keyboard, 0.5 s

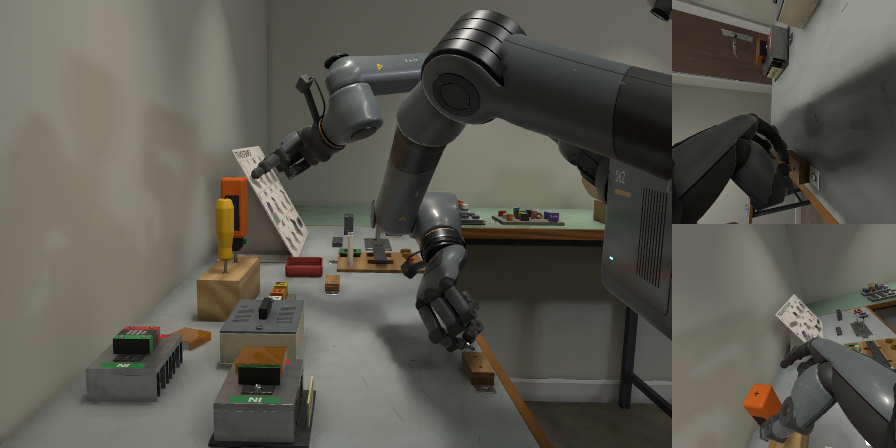R -128 69 1090, -82 58 5, 6 0 100, 54, tips 17 -1 124, 28 94 125, 6 44 75, -13 40 66. L 180 276 764, 51 74 -43, 59 6 80, 0, tips 17 -37 107, 25 -54 109, 6 -44 69, -13 -42 61. Base. Camera 1160, 0 15 99, 100 -1 0

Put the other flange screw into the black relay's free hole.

L> d3 s2 i4 q7 j19
